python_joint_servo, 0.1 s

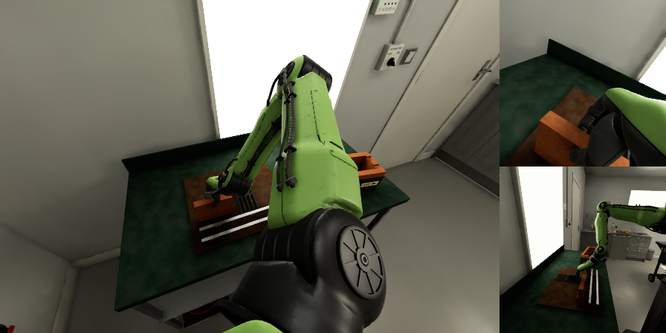R joints -56 113 124 -45 148, 415 -367 117, 13 20 -97, 83 -55 0, 19, tips 17 29 124, 21 64 126, 4 62 125, -13 60 122. Torso joints 789. Base. Head -60 45. Camera 91 -72 707, 35 -62 -70, -87 -49 0
arm.servo_j([-0.979, 1.968, 2.165, -0.785, 2.583])
arm.gripper.move(0.019)
arm.move_thumb(0.017, 0.029, 0.124)
arm.move_index(0.021, 0.064, 0.126)
arm.move_middle(0.004, 0.062, 0.125)
arm.move_ring(-0.013, 0.060, 0.122)
torso.move(0.789)
base.move(0.000, 0.000, 0.000)
head.move(-1.054, 0.781)

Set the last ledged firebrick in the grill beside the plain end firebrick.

arm.servo_j([-0.979, 1.968, 2.166, -0.788, 2.583])
arm.gripper.move(0.004)
arm.move_thumb(0.016, 0.059, 0.112)
arm.move_index(0.021, 0.051, 0.122)
arm.move_middle(0.005, 0.054, 0.121)
arm.move_ring(-0.012, 0.055, 0.120)
torso.move(0.818)
